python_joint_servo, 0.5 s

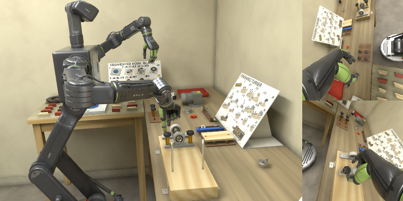R joints 76 79 -83 106 112 -56 -47, 418 -306 968, -1 1 -100, 42 91 0, 27, tips 15 18 124, 15 76 125, 6 44 74, -10 41 66, -21 40 59. L joints 117 68 -88 108 111 -95 -7, 380 298 1173, -21 28 -94, -58 74 34, 40, tips 15 -19 124, 23 -75 126, 6 -74 125, -10 -41 66, -21 -39 60. Torso joints 454. Base. Camera 303 -1345 1407, 5 95 -29, 100 -7 -5
right.servo_j([1.326, 1.370, -1.451, 1.851, 1.960, -0.984, -0.820])
right.gripper.move(0.027)
right.move_thumb(0.015, 0.018, 0.124)
right.move_index(0.015, 0.076, 0.125)
right.move_middle(0.006, 0.044, 0.074)
right.move_ring(-0.010, 0.041, 0.066)
right.move_little(-0.021, 0.040, 0.059)
left.servo_j([2.045, 1.181, -1.538, 1.885, 1.936, -1.663, -0.127])
left.gripper.move(0.040)
left.move_thumb(0.015, -0.019, 0.124)
left.move_index(0.023, -0.075, 0.126)
left.move_middle(0.006, -0.074, 0.125)
left.move_ring(-0.010, -0.041, 0.066)
left.move_little(-0.021, -0.039, 0.060)
torso.move(0.454)
base.move(0.000, 0.000, 0.000)

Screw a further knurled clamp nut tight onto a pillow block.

right.servo_j([1.379, 1.208, -1.465, 1.875, 1.873, -0.980, -0.664])
right.gripper.move(0.029)
right.move_thumb(0.015, 0.016, 0.124)
right.move_index(0.014, 0.077, 0.125)
right.move_middle(0.007, 0.044, 0.074)
right.move_little(-0.021, 0.039, 0.060)
left.servo_j([2.044, 1.182, -1.538, 1.885, 1.935, -1.661, -0.128])
left.move_thumb(0.014, -0.019, 0.124)
left.move_ring(-0.010, -0.041, 0.065)
